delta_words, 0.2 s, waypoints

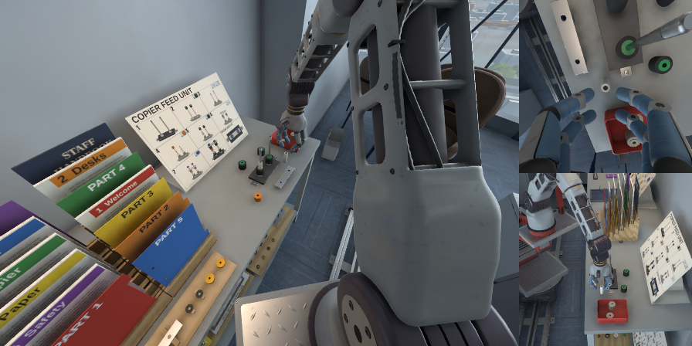R 122 492 608, -1 100 0, -73 -1 68, 30, tips 18 -23 146, 18 23 147, -18 22 147, -18 -22 147. Head -9 47. Camera 574, 0 73 68, 100 0 0

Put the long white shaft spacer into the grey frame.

R left 1 down 15 away 1 cw 1 open 1t500501500i500500500m500500500r500500500 E499500
